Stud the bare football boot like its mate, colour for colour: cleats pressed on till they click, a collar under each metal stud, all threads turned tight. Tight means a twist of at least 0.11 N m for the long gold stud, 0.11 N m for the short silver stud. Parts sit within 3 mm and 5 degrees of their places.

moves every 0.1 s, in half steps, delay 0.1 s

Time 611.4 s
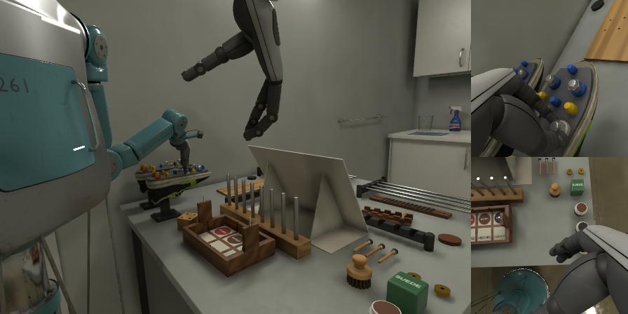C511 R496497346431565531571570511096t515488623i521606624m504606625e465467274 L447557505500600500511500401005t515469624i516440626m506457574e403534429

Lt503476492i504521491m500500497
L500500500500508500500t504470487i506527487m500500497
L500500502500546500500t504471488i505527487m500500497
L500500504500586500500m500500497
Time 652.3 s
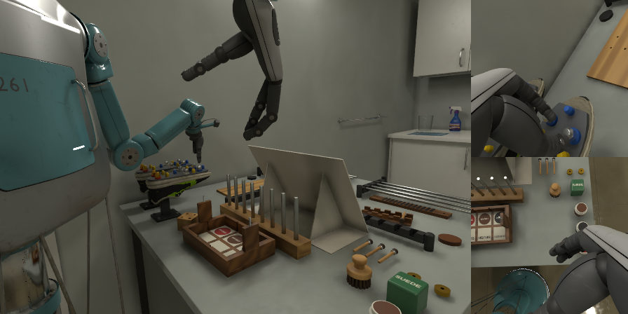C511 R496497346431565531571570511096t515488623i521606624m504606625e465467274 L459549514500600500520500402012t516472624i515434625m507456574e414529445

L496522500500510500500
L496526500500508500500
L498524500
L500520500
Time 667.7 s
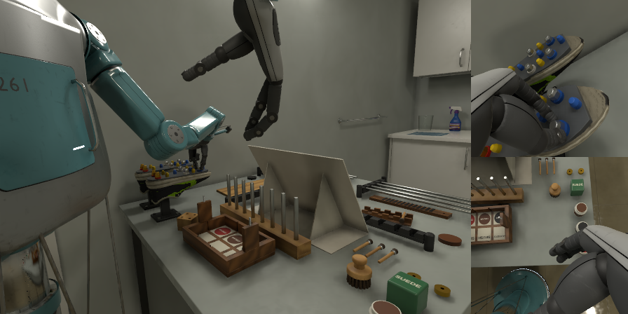C511 R496497346431565531571570511096t515488623i521606624m504606625e465467274 L459557514500600500576500434002t515465624i516440625m506456569e448522432

L498500504500620500500m500500497
L498500504502622500500e387538513
L500500504502622498500i503518493m500500497
L500500506500622498500
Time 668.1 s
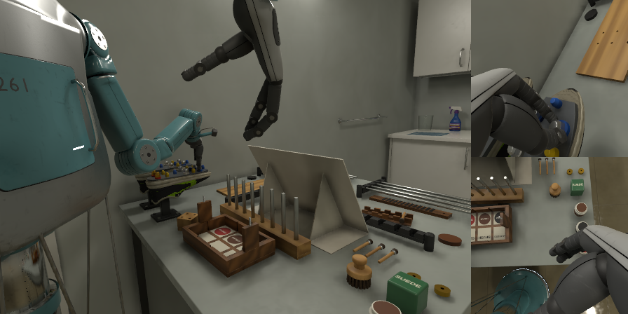C511 R496497346431565531571570511096t515488623i521606624m504606625e465467274 L459557514499600500499500400002t515465624i516440625m506456566e428531428

L502500506498620498500
L502500506500620498500m500499499
L502500504500622498500e428462596
L504500504498622498500
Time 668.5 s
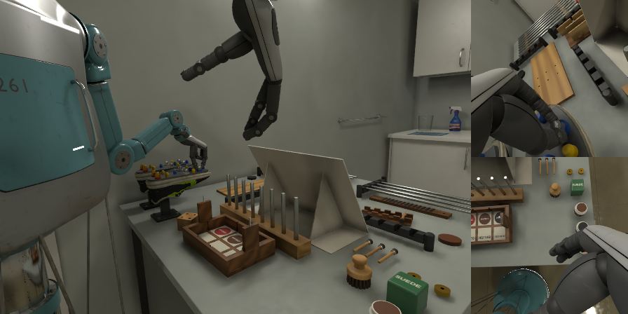C511 R496497346431565531571570511096t515488623i521606624m504606625e465467274 L459557514499600500423499436003t516466625i516440625m506456564e405531442

L504500504498620498500
L504500504498620498500e506436602
L506500501500622498500
L506500500500622498500
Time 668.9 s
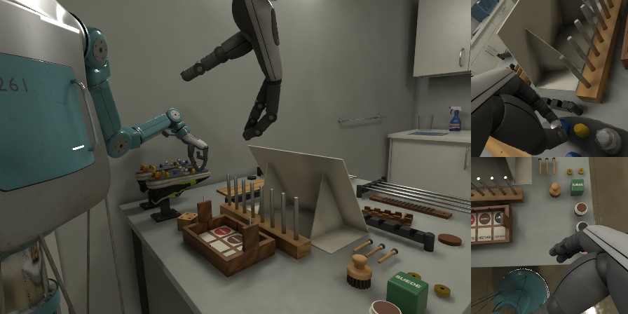C511 R496497346431565531571569511096t515488623i521606624m504606625e465467274 L459557515499600500401499517003t517466625i516440625m506455563e400519463

L506500500498620500500
L506500500498620500500
L504500500498612500500t500483494i502513495
L502498500498572500500t500494499i501504499
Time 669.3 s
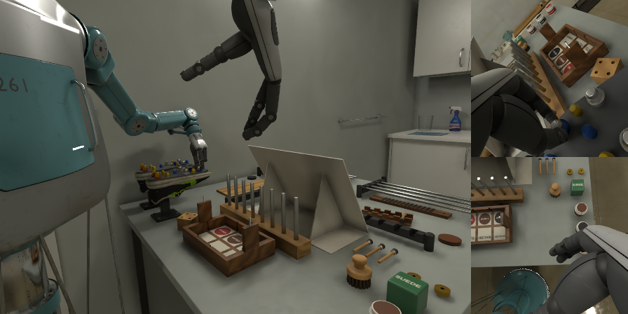C511 R495497346431566531571569511096t515488623i521606624m504606625e465467274 L460557514500600500450500586003t517466625i516441625m506455563e412503480

L502498500500528500500t499500500i500499500
Lt499501500i500499500
Lt499502500i500498500
Lt499502500i500498500
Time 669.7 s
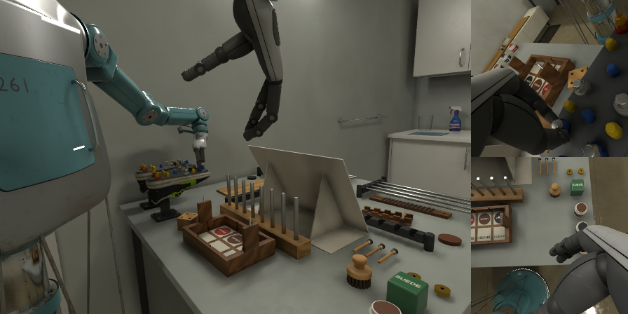C511 R496497346431565531571570511096t515488623i521606624m504606625e465467274 L460557514500600500480500598006t518468625i516439625m506455563e420497483

Lt499503500i500497500
Lt499503499i500499500
Lt499503499m500500502
Li500499500m500501505
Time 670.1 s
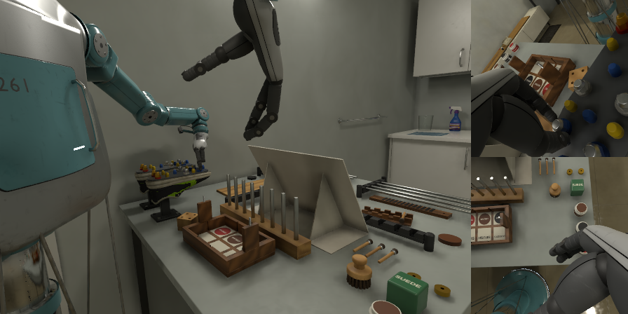C511 R496497346431565531571570511096t515488623i521606624m504606625e465467274 L460557514500600500479500598010t517471625i516436625m506455563e420497483

L500500502500492500500t498501500i499499500m500501504
L500496502500454500500i499499500m500501507
L500492500500412500500e416548477
L496490500500390500500i500499500m500500505
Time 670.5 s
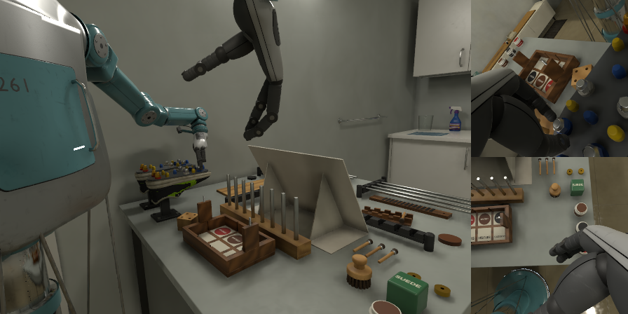C511 R496497346431565531571570511096t515488623i521606624m504606625e465467274 L460557514500600500467500594012t515473624i515435625m507457568e417499482

L496490502500384500500
L496496502498382498500m500500502
L498500500500384498500
L498500500500384500500e466566410
